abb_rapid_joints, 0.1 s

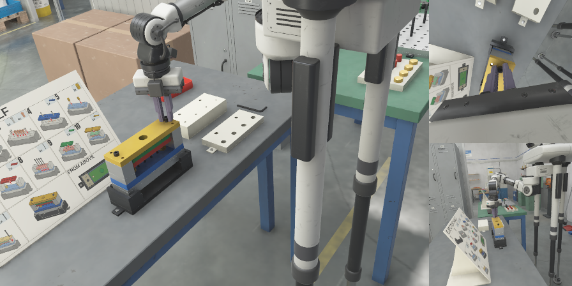R joints 58 107 -86 137 -75 80 -43, 554 71 162, 0 0 -100, -85 -52 0, 12. Torso joints 669. Base. Camera -157 702 698, 55 -62 -56, -79 -61 -10
MoveAbsJ [57.6,107.5,-86.2,137.3,-75.2,80.1,-42.6], vmax, fine, tool0;
g_MoveTo 11.8;
Set_torso [669.4];
Set_base [0.0,0.0,0.0];

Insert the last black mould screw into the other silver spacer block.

MoveAbsJ [57.9,107.8,-86.2,137.6,-75.3,79.4,-10.6], vmax, fine, tool0;
g_MoveTo 0.0;
Set_torso [668.4];
Set_base [-0.1,0.0,0.0];
